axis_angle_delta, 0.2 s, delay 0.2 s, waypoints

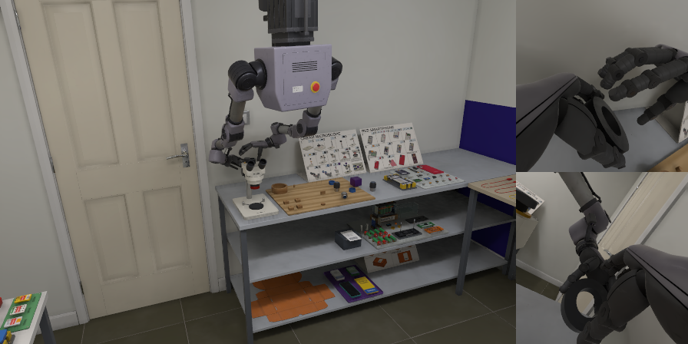R 537 -31 978, 14 55 -82, 26 78 57, 96, tips 15 -12 123, 26 106 124, 5 106 125, -16 106 121, -39 100 104. L 549 0 940, -26 -79 -56, -95 31 0, 88, tips 16 5 125, 26 -102 126, 5 -96 125, -15 -95 121, -37 -92 108. Base. Camera -1404 927 1639, 84 -44 -33, -48 -88 -5

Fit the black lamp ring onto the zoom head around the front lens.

right position: 0.0 0.0 0.1; rotation: -0.55 0.17 -0.82 0.7; thumb: 0.0 0.0 0.0; index: 0.0 -0.1 0.0; ring: 0.0 0.1 0.0; little: 0.0 0.2 -0.1
left position: -0.1 0.0 0.0; rotation: 0.36 0.89 0.28 0.3; gripper: 7.3; thumb: 0.1 -1.7 0.2; index: 0.1 0.3 0.1; middle: 0.0 0.7 0.0; ring: 0.0 0.0 0.0; little: -0.1 -0.1 -0.1
base: 0.1 0.9 11.6
